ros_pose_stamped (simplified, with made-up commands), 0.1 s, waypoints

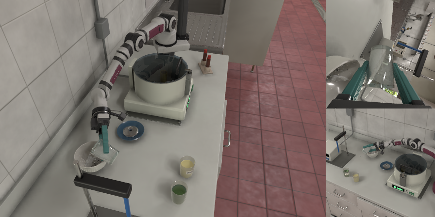R 641 -389 1001, 95 -4 -30, 30 24 92, 56. Camera 1198 -337 1679, -72 20 -66, 25 97 1
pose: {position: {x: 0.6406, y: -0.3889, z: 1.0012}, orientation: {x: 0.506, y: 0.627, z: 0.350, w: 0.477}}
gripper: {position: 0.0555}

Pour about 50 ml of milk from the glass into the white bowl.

pose: {position: {x: 0.6411, y: -0.3899, z: 1.0019}, orientation: {x: 0.514, y: 0.612, z: 0.360, w: 0.481}}
gripper: {position: 0.0458}
